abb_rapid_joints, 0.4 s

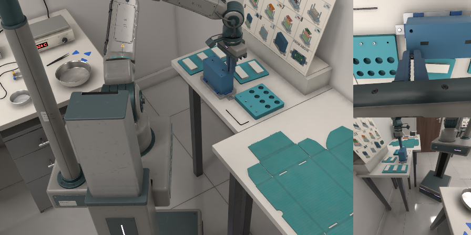R joints -4 58 -72 109 63 66 143, 402 -339 914, 0 1 -100, 84 55 0, 5. Torso joints 525. Base. Camera -835 -232 1899, 71 6 -70, 2 -100 -6
MoveAbsJ [-3.8,57.9,-72.1,108.9,62.5,65.5,143.0], vmax, fine, tool0;
g_MoveTo 5.3;
Set_torso [525.4];
Set_base [0.0,0.0,0.0];

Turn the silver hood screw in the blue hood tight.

MoveAbsJ [-3.9,58.2,-72.3,108.9,62.7,65.7,145.4], vmax, fine, tool0;
g_MoveTo 4.7;
